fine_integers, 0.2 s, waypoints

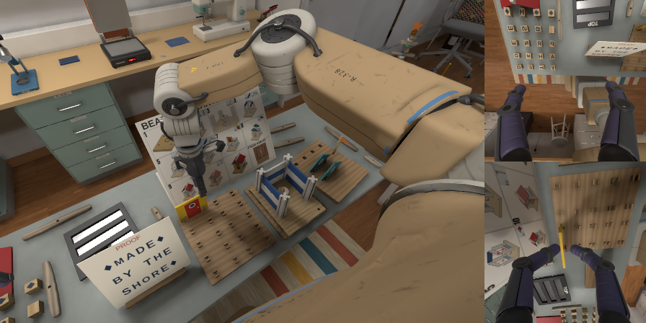R 449 -187 147, -1 0 -100, -98 20 1, 15, tips 0 -16 146, 0 16 147. L 346 223 344, 0 0 -100, 0 -100 0, 126, tips 0 75 146, 0 -74 147. Base. Head -38 48. Camera 79 -48 678, 52 -41 -75, -62 -79 0
44940,-18727,14650,19843,-24265,-85,1527,0,-1611,14580,0,1576,14661,34564,22258,34435,-31392,-2,-54,12610,0,7455,14602,0,-7400,14657,0,0,0,-6647,8402

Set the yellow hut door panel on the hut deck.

45999,-16041,13152,21197,-23144,-106,1585,0,-1679,14586,0,1612,14660,34553,22277,34431,-31394,-1,-49,12610,0,7455,14602,0,-7400,14657,-5,18,2,-6640,8403
